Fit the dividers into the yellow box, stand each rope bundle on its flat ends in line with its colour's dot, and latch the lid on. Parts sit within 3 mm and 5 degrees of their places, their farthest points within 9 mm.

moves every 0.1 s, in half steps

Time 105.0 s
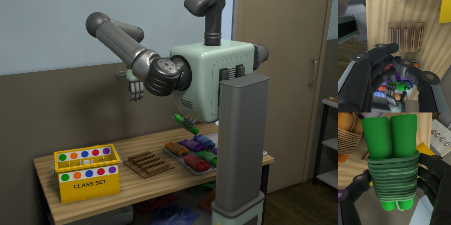C521 R523692717440567457508451413068t500456645i523542647m500542647r477542646e616593711 L457637667503600495449506586000t500505643i523497646m500491649r477497646e434543605

R439470438502484534500 L544496541500510500500
R436470436502486536500 L536500531500506498500
R437470438502486536500 L520500516500504498500
R435470439502488536500e473524506 L507500505
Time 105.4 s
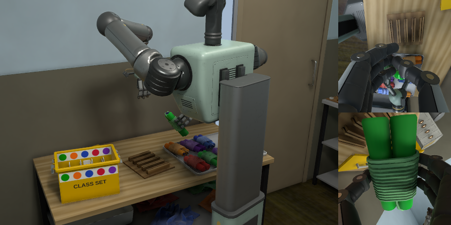C521 R508684702429548449533459415068t500456645i523542647m500542647r477542646e614598711 L466637677503600493455507589000t500505643i523497646m500491649r477497646e441543613

R437472438502490536500 Lt500501500
R437472438504490536500
R437474438504492536500
R439474438504494538500
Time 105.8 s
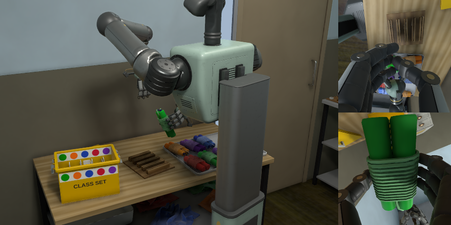C521 R493678689423530444549472418068t500456645i523542647m500542647r477542646e608604712 L466637677503600493455507589000t500505643i523497646m500491649r477497646e441543613

R439474438504494538500
R437474438506496538500
R437476440506496536500e448546495
R441478446506498534500e447544493
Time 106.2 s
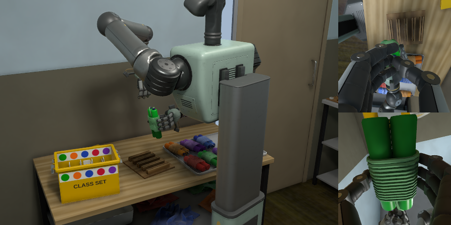C521 R479672677420509441558491419068t500456645i523542647m500542647r477542646e599614711 L466637677503600493455507589000t500505643i523497646m500492649r477497646e441543613

R458484458503500524500e459536493
R475490473501500514500
R489494486502500508500
hold
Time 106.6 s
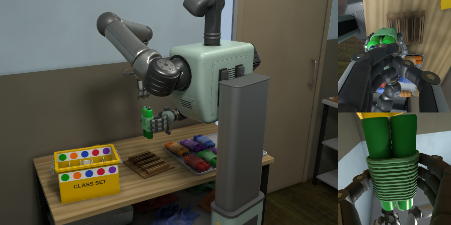C521 R473670671419500441559500419068t500456645i523542647m500542647r477542646e593619710 L466637677503600493455507589000t500505643i523497646m500492649r477497646e441544613

hold
hold
hold
hold
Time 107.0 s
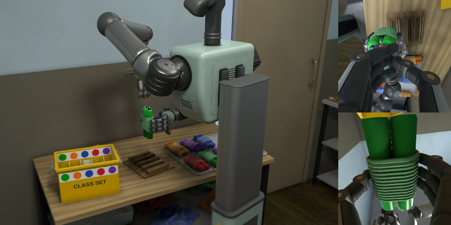C521 R473670671419500441559500419068t500456645i523542647m500542647r477542646e593619710 L466637677503600493455507589000t500505643i523497646m500492649r477497646e441544613

L499498494
L499498494t500499500
Lm500504498
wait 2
Lt500515502i500493500m500491500r500493500
Li500493499m500490500r500492500
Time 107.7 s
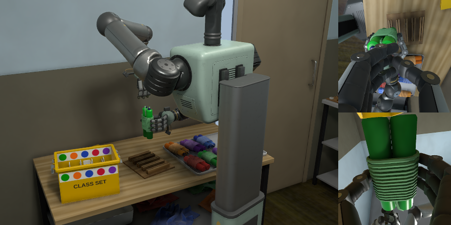C521 R473670671419500441559500419068t500456645i523542647m500542647r477542646e593619710 L466637677503600493455507589000t500506643i523496646m500491648r477496646e441543613

Li500493499m500482504r500483505
Lt500506501i500491500m500482504r500483505
Lt500502500i500490501m500482503r500483504
Li500489501m500482501r500482502
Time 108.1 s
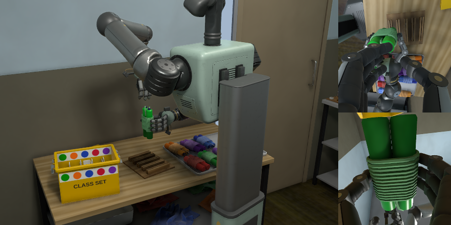C521 R473670671419500441559500419068t500456645i523542647m500542647r477542646e593619710 L466637677503600493455507589030t500518645i523486645m500470652r477478651e441543613

Lt500499500i500489501m500484500r500483502
Li500491501m500485499r500483501
Lm500487498r500485499
Lm500488497r500488498
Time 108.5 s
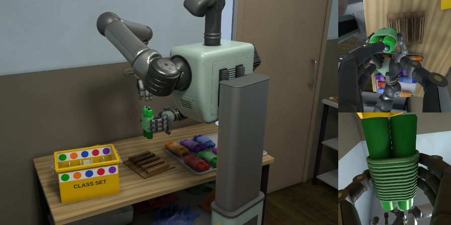C521 R473670671419500441559500419068t500456645i523542647m500542647r477542646e593619710 L466637677503600493455507589048t500518645i523475647m500452652r477458652e441543613

Lm500488497r500488498
Lm500487497r500487497
Lm500490497r500492497
Lm500493498r500488497
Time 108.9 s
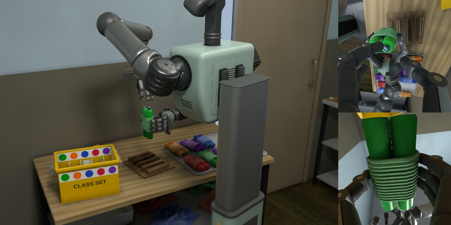C521 R473670671419500441559500419068t500456645i523542647m500542647r477542646e593619710 L466637677503600493455507589062t500518645i523474647m500438648r477445649e441543613

hold
Lm500498499
hold
Lr500499499
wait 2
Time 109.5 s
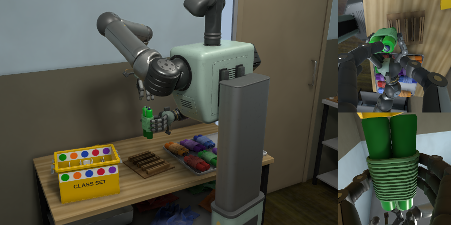C521 R473670671419500441559500419068t500456645i523542647m500542647r477542646e593619710 L466637677503600493455507589065t500518645i523474647m500435647r477436646e441543613

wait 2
L501506494
L502516491
L506532488
L506544488500500502500e498520511
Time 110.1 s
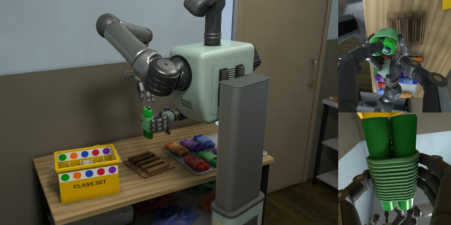C521 R473670671419500441559500419068t500456645i523542647m500542647r477542646e593619710 L466641676503600493455507589065t500518645i523474647m500435647r477436646e440546613

L504548491
L503548493
L499542496
L496530499
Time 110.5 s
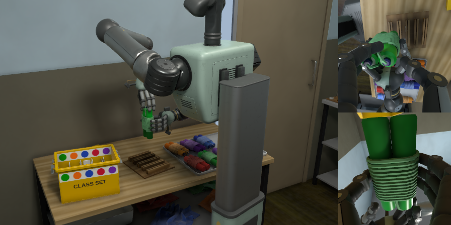C521 R473670671419500441559500419068t500456645i523542647m500542647r477542646e593619710 L467651675502600493455507589066t500518645i523474647m500434646r477436646e439551615

L496518501
L498506500500500500500
Lm500502501r500501501
Lm500504502r500502501
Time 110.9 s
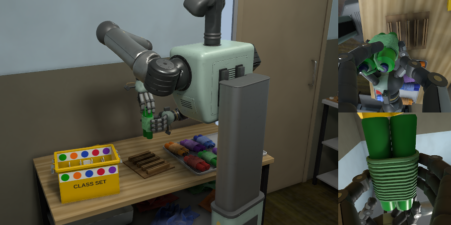C521 R473670671419500441559500419068t500456645i523542647m500541647r477541646e593619710 L466654675503600493455508589067t500518645i523474647m500433646r477434646e439552616

Lm500504502r500504502
Lm500505502r500505502
L498500498m500506501r500505501
L498500498500498500500m500504501
L500500500
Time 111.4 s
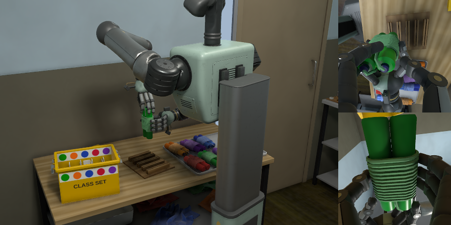C521 R473670671419500441559500419068t500455645i523541647m500541647r477541646e593619710 L466654675503600492455508589066t500518645i523474647m500434647r477436647e439552616

hold
L500498500
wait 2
Lt500495501m500499500r500500499
Lt500491498m500501500
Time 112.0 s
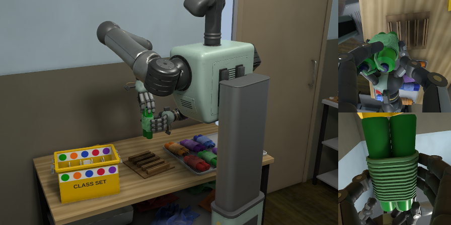C521 R473670671419500441559500419068t500455645i523541647m500541647r477541646e593619710 L466654676503600492455508589066t500517645i523474647m500433647r477435647e440553617

Lm500500499r500501500
Lt500490497r500503501
L500500498498500500500t500491497m500502500r500505502
Lt500492497m500505501
